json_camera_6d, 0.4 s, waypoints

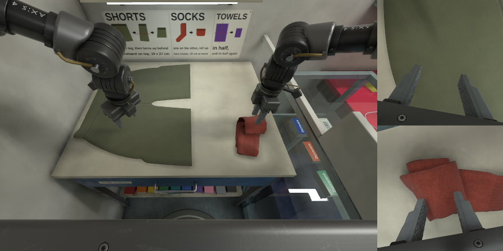R 271 -35 630, -1 65 76, -1 76 -65, 40. L -226 -24 579, -17 47 87, 59 -66 47, 56. Base. Head 0 54. Camera 702, 0 -58 -81
{"right": {"position": [0.271, -0.035, 0.630], "rotation": [1.000, 0.013, -0.004, -0.012, 0.760, -0.650], "gripper": 0.040}, "left": {"position": [-0.226, -0.024, 0.579], "rotation": [-0.792, -0.588, 0.163, 0.586, -0.659, 0.471], "gripper": 0.056}, "base": [0.000, 0.000, 0.000], "head": [0.001, 0.951]}

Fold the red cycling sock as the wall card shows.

{"right": {"position": [0.268, -0.025, 0.591], "rotation": [0.996, 0.075, -0.052, -0.091, 0.810, -0.579], "gripper": 0.040}, "left": {"position": [-0.226, -0.024, 0.579], "rotation": [-0.792, -0.588, 0.163, 0.586, -0.659, 0.471], "gripper": 0.056}, "base": [0.000, 0.000, 0.000], "head": [0.002, 0.951]}
